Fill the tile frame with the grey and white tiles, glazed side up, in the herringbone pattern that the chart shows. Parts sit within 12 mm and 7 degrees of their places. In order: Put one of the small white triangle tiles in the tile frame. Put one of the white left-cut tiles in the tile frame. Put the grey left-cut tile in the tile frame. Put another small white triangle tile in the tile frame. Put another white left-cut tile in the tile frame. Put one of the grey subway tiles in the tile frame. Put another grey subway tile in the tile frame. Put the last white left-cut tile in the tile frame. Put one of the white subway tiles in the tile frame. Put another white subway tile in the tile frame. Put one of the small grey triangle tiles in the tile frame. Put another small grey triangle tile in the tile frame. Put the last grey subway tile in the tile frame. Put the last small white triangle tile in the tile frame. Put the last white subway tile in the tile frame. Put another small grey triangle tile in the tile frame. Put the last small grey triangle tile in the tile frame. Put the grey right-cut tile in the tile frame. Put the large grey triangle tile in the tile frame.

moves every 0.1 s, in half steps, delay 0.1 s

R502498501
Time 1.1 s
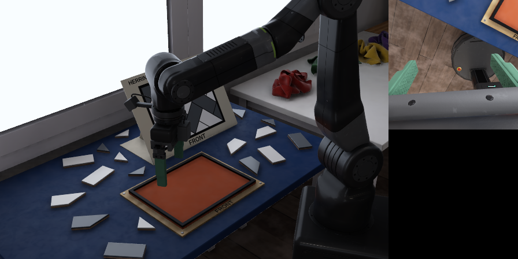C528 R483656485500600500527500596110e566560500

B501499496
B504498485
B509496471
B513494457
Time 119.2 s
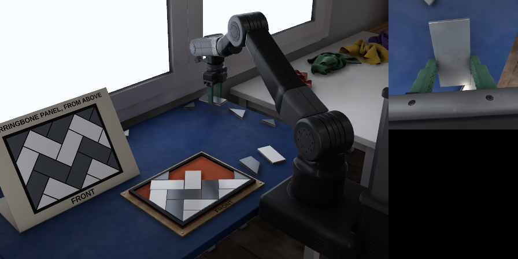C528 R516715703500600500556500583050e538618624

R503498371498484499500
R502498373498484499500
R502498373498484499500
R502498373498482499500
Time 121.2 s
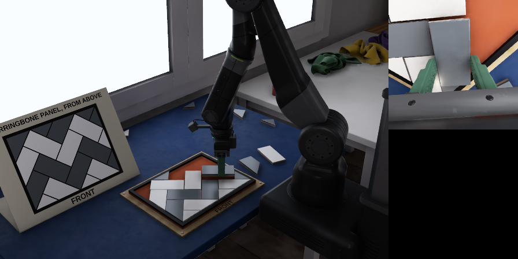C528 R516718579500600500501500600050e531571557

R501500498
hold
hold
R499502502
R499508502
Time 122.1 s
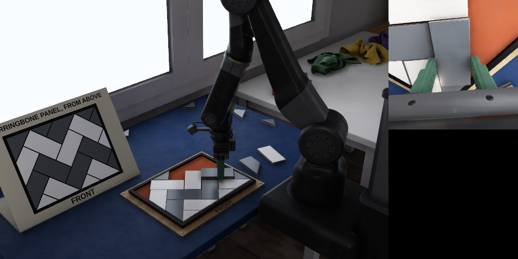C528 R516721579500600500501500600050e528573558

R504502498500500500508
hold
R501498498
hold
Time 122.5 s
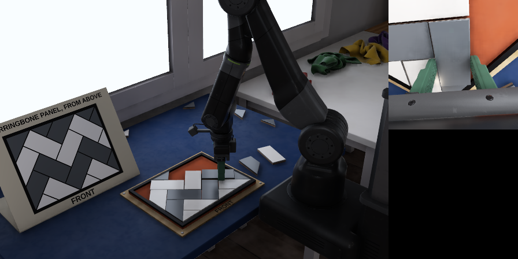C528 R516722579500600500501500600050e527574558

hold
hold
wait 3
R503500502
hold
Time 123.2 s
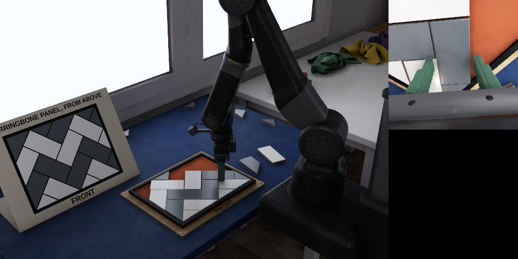C528 R516721579500600500501500600058e527573558

hold
hold
R500496500
R498490503500500500503
R485482514500496500500
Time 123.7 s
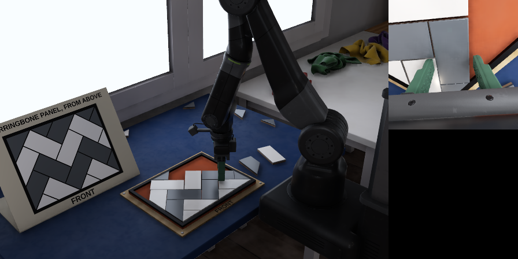C528 R516721579500600500501500600058e527573558

R471476529500490500500
R449480547500484500500
R428488563500480500500
R416494574500476500500
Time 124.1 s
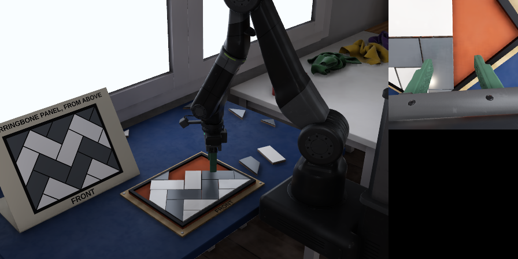C528 R507717587500600500492500600061e530572559

R411498577500472500500
R409500581502472501500
R409500581502474501500
R409498581502474501500
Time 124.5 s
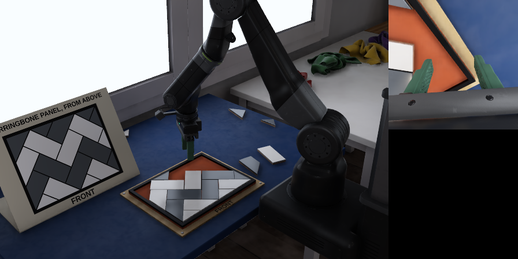C528 R487717605500600500472500596061e523579567

R407498580502472501500
R410498579500472500500
R410500579500472500500
R409500581501474503500
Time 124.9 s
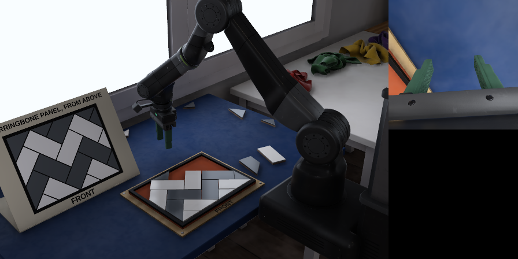C528 R467716623501600499452501588061e514590576

R409502581501474503500
R409504581502472501500
R409506576502472501500
R418508570501476503500
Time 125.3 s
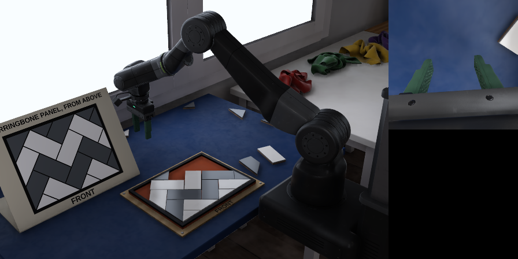C528 R446718641501600500435501576061e504607585

R431508562501480503500
R451504544502486501500
R470502526502492501500
R488500511
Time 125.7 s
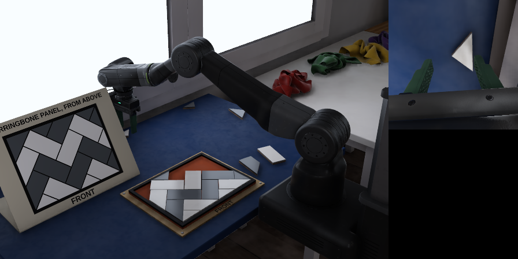C528 R433719652501600500425501566061e496628592

hold
hold
hold
R501508498500498500500
R501518496
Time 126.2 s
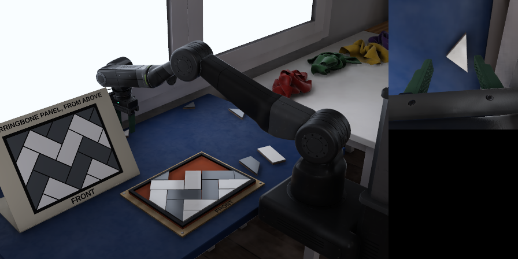C528 R432719653500600500425500566061e496631593

R501524496
R501522498
R503516499
R503508499
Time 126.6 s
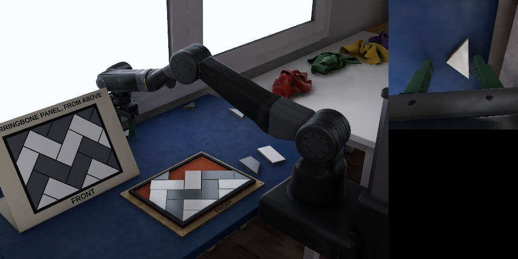C528 R432724653501600500424501565061e495633593

hold
hold
R503498499500500500468
hold
hold
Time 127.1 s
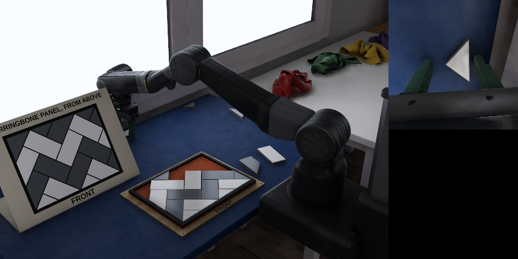C528 R432726653501600500424501565061e495634593

hold
hold
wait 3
R503488499
R504478498502502501500
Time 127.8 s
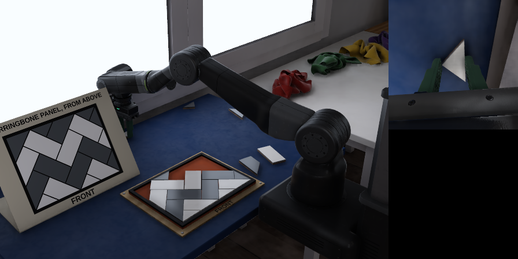C528 R432726653501600500424501565034e495634593

R518462488502510501500
R534452475500518500500
R557454459499530502500
R576470445500540500500
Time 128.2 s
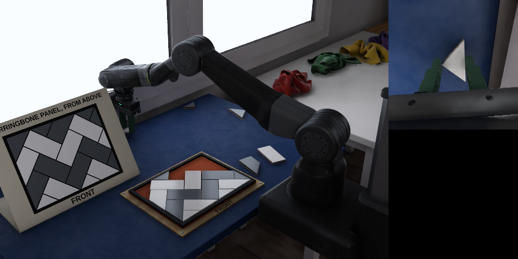C528 R435719650500600501429500571034e497624591

R587484436498546499500
R593494430498550499500
R596498430498552499500
R596498430498552499500
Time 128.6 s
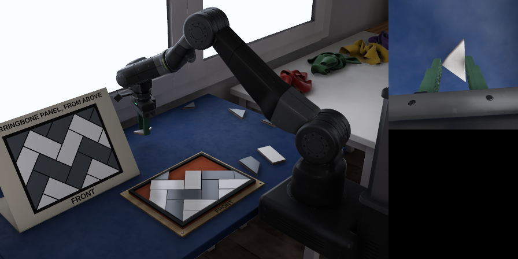C528 R453715637500600500457500590034e507602584

R594498429500552500500
R594498429501552498500
R596498427498552499500
R596500430498552499500
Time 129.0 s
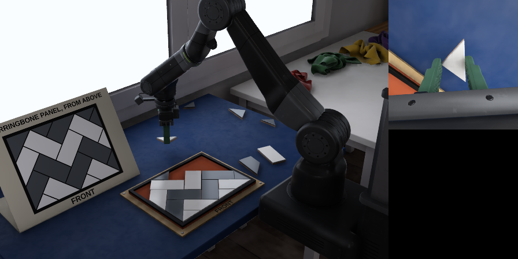C528 R474715621500600501496499600034e517587576

R596502430498552499500
R594502429498552499500
R594506429500552500500
R593510430500552500500
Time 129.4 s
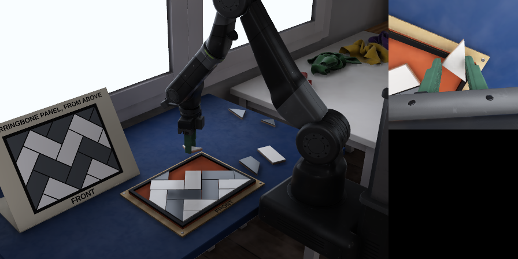C528 R495715606500600500535500594034e526577569

R586512438498546499500
R572512447498540499500
R552508463500528500500
R533504476500516500500
